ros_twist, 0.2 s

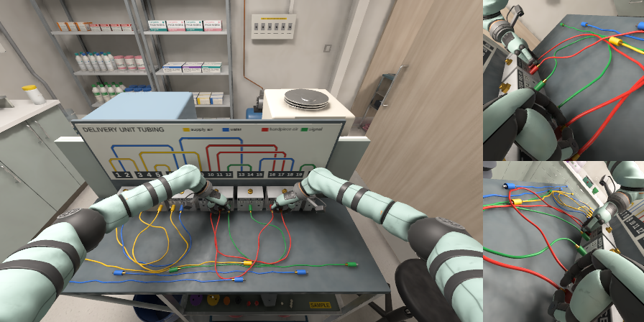R 500 -152 44, 0 5 -100, 5 100 5, 2, tips 15 28 90, 15 49 91, 5 36 58. L 499 86 45, -4 7 -100, -6 100 7, 1, tips 15 -30 90, 15 -51 91, 5 -37 59. Base. Head 0 38. Camera 96 -1 642, 77 0 -64, 0 -100 0

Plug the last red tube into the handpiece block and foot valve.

right_twist: {linear: {x: -0.037, y: -0.006, z: 0.063}, angular: {x: 0.00, y: 0.00, z: -0.22}}
right_gripper: {position: 0.007}
right_thumb: {thumb_x: 0.000, thumb_y: 0.000, thumb_z: 0.000}
right_index: {index_x: 0.000, index_y: 0.000, index_z: 0.000}
right_middle: {middle_x: 0.000, middle_y: 0.000, middle_z: 0.018}
left_twist: {linear: {x: -0.037, y: 0.045, z: 0.064}, angular: {x: 0.01, y: 0.00, z: 0.23}}
left_gripper: {position: 0.008}
left_thumb: {thumb_x: -0.001, thumb_y: 0.006, thumb_z: -0.003}
left_index: {index_x: 0.000, index_y: 0.000, index_z: 0.000}
left_middle: {middle_x: 0.000, middle_y: 0.002, middle_z: 0.016}
cmd_vel: {linear: {x: 0.000, y: 0.000}, angular: {z: 0.00}}
head: {pan: 0.00, tilt: 0.00}
